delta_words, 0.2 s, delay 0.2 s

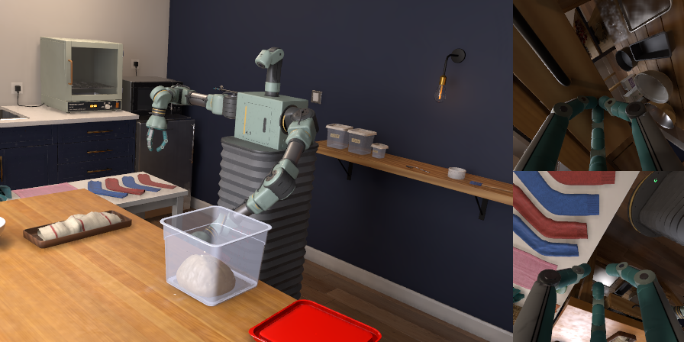R -427 542 2332, -9 99 -10, 70 -1 -71, 27, tips 0 -22 147, 19 11 146, -18 10 146. L -218 796 1696, -65 38 -66, 27 92 27, 4, tips 0 9 147, 8 -6 147, -8 -6 147. Base. Camera 1579, 2 25 97, 100 -9 0

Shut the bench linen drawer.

R right 0 tipaway 0 close 1t500501500i500500500m500500500 L left 27 up 5 near 29 tipnear 3 tipleft 2 open 13t500501500i505492503m494491503 B500500500
